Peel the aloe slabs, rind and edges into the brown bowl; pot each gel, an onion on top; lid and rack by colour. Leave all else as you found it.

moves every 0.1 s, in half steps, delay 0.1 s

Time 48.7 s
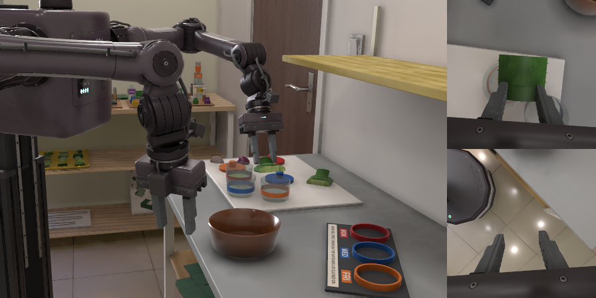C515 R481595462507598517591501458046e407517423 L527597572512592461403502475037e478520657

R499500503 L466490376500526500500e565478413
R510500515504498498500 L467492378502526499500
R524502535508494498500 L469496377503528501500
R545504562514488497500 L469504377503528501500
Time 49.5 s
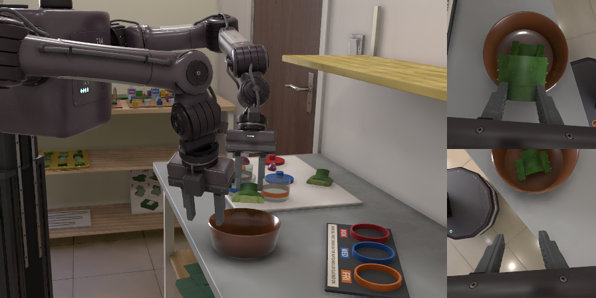C515 R498598483508593535596503471046e427517430 L514601520495593465401501515037e498518613

R568518598522484491500 L494546492
R545526567514490493500 L497536504
R522528534506494495500 L498526505
R507516510503498496500 L499512503
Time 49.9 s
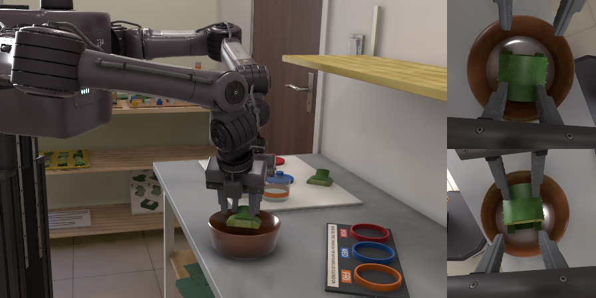C515 R510603500508588547598501482046e439522436 L514610516493593465402500518037e499523610

L498502501
R500498500
hold
hold
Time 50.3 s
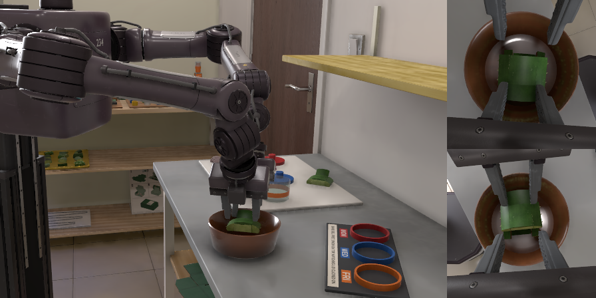C515 R511604501509587548598500482046e439523436 L514611516494593465402500518037e499523610

hold
L499498503
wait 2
R496516502 L499498503
R496534502
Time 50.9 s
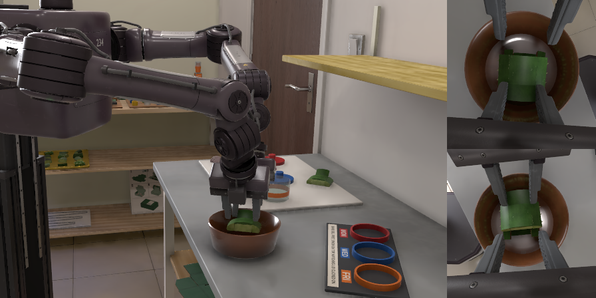C515 R511604501509587548598500482046e439523436 L514611517494593465402500518037e499523610

R496542502 L499498503
R497536504
R497522508
R501506515
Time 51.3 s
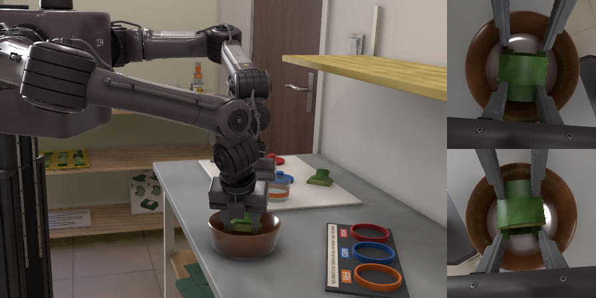C515 R511613501509587548598500482046e440527437 L514611517494593465402500518037e499523610

R502498521
R503496528
R504500534
R503506537
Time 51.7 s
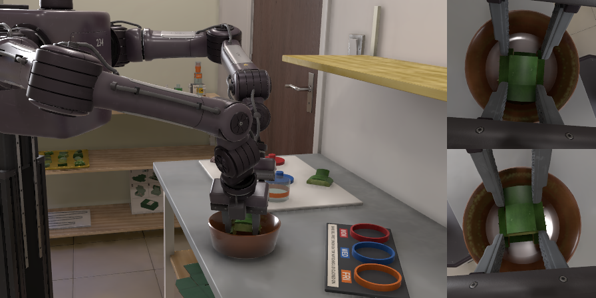C515 R512613506509587548598500482046e443528439 L514611517494593465402500518037e499523610

R502504521
hold
R498498501
R496498502500500500488
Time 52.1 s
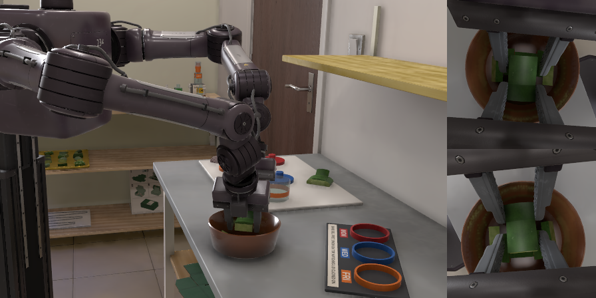C515 R512614510509587548598500482046e444529441 L514611517494593465402500518037e499523610

hold
hold
hold
hold
hold
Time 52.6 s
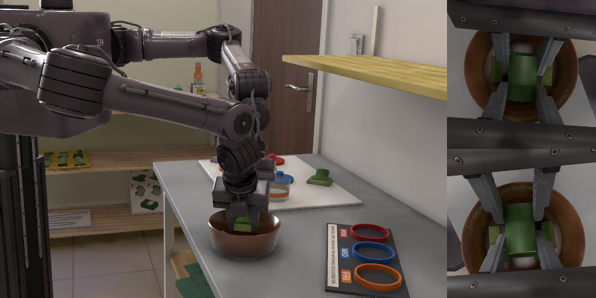C515 R512614510509587548598500482038e444529441 L514611517493593465402500518037e499523610

hold
R496498502500500500495 L499494503
L499488503497498499500
L501484502496498497500
L501484502497498495500
L500482504496498488500e498484510
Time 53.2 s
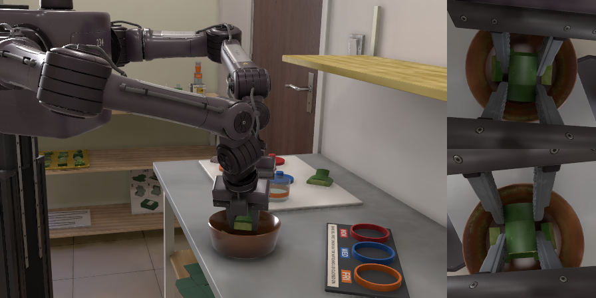C515 R513613510509587548598500482037e444528440 L514610517494593465402501518037e499523611

R495506496 L499482507494498480500e498488521
R494506488 L500484509494496476500e497490524
R491504478 L502486513494496476500e497496524
R490500458 L502488513496496484500e497496517
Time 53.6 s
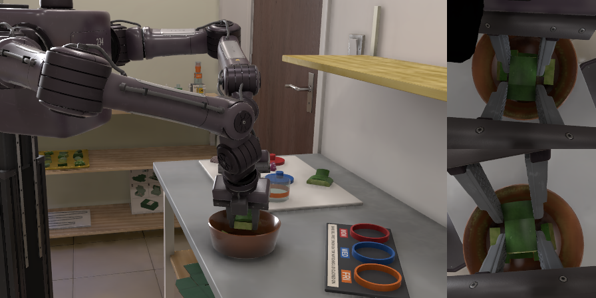C515 R512613510509587549599500483038e443528440 L514608517509592461403516516038e498520615

R488496446
R492482454
R493474463e486482489 L498504501501500502500
R494460479e490474494 L497512499502502508500
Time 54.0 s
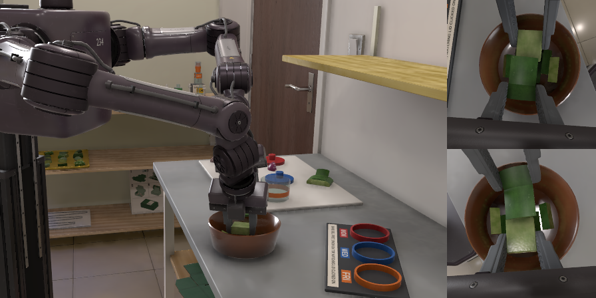C515 R511611499509587548598500482037e438525436 L514607519514591461403521514037e498519616

R495450491 L495520496504504516500
R497456499 L495532487506504524500
R499466498 L495538478505504527500
R500482500 L494526474503502519500
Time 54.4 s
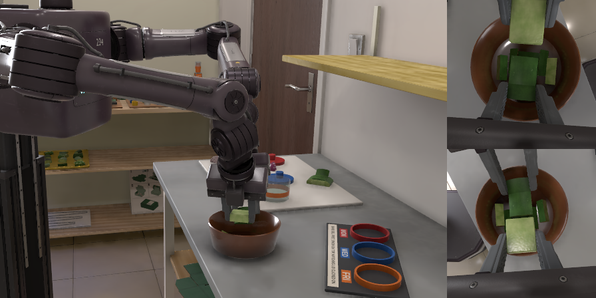C515 R510602497509587548598500482037e436521435 L514612516500593464402506517037e499524609

R498494501 L493510477499500507510
L494502488500500500509
L495498496
hold
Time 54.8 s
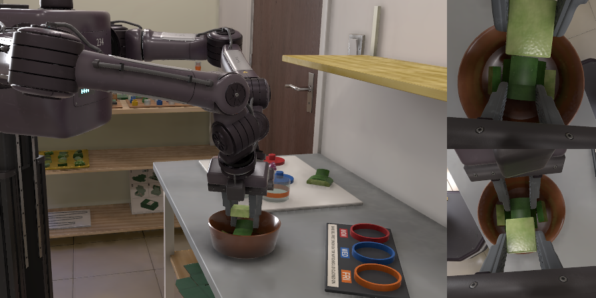C515 R510601497509587548598500482037e436521434 L513615512494593465402500518047e499525605

hold
hold
hold
hold
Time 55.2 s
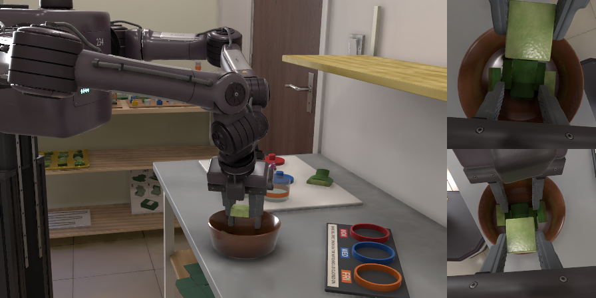C515 R510601497509587548598500482037e436521435 L513615512494593465402501518046e499525605

R505494511496502502500 L499468503
R515492524491506505500 L499438507
R529488544484514508500 L499432534501500502500
R543484561476520510500 L501444567503498501500e493464553
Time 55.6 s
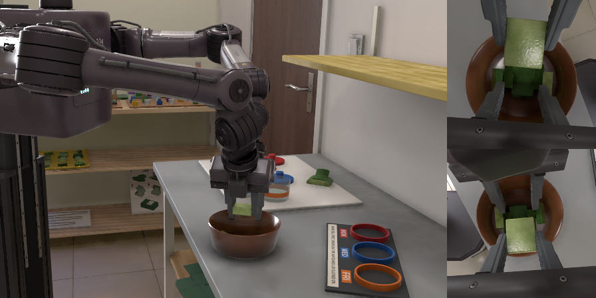C515 R513600500508590544598502479037e443519439 L513607513494593465402501518046e499520609

R556484575470524511500 L504460599506496499500e488468573
R561488579468526512500 L503474620507496501500e481476586
R557492576469526509500 L502482627507498501500
R547496566472524507500e560482640 L502486627509498500500
